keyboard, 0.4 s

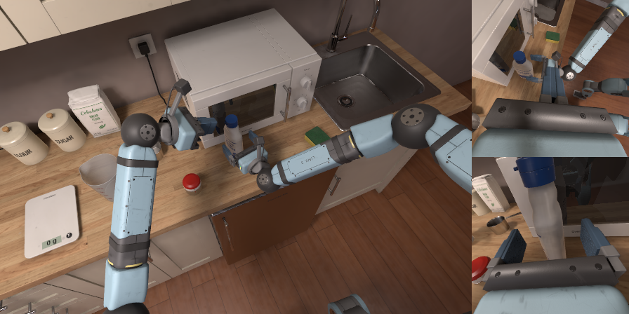R -32 750 549, -53 3 85, 85 0 53, 94. L -94 520 436, 73 50 47, 54 0 -84, 0. Camera 874, -5 83 55, 100 6 0

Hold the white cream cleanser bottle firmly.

R> a17 f30 w26 k2 l1 x63
